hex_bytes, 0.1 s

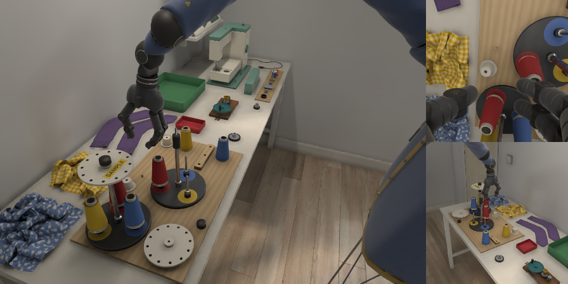R -206 536 763, -18 98 -6, 94 15 -31, 48, tips 0 -36 176, 15 34 178, -15 34 178. Base. Camera 1503, 2 58 81, 100 -4 0

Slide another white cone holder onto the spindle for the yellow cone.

8037CE86B81E7E95C0AF6800800800800800800800800800800800800
